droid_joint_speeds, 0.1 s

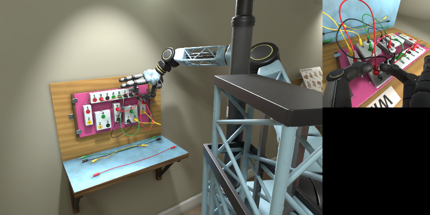R joints -75 54 68 68 -21 53 -74, -370 802 1057, -66 15 -74, -73 -38 57, 16, tips 0 -21 157, 30 125 157, 0 19 160, -30 125 157. Torso joints 336. Base. Camera -343 -390 1342, 8 95 -29, 100 -9 -1

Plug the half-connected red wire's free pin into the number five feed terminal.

[0.04, -0.01, 0.00, 0.10, 0.00, -0.06, 0.01, 0.90, 0.000, 0.017, 0.004, 0.000, 0.000, 0.000, 0.000, 0.000, 0.000, 0.000, 0.000, 0.000, 0.000, 0.000, 0.000, 0.00]
